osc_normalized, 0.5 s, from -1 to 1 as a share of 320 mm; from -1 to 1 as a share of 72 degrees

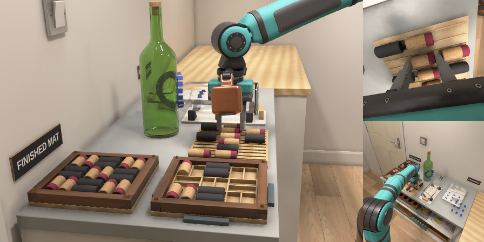R 640 389 39, 0 0 -100, -98 -19 0, 49. Camera 338 1398 405, 38 -87 -32, -92 -39 -3

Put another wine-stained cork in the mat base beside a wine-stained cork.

[0.001, 0.014, 0.063, -0.003, 0.003, -0.021, 0.29]
